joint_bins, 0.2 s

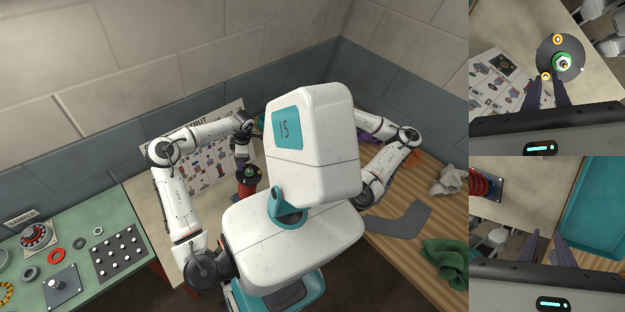R joints 104 76 -91 118 -81 99 22, 372 -349 1027, 0 0 -100, 36 -93 0, 36. L joints 114 4 -105 88 -65 79 -36, 411 -44 1024, 0 0 -100, -91 42 0, 25. Torso joints 388. Base. Camera -102 238 1856, 54 -27 -80, -42 -91 2

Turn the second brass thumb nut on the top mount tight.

128 128 128 128 128 128 128 71 136 125 120 131 137 120 212 49 128 128 128 128
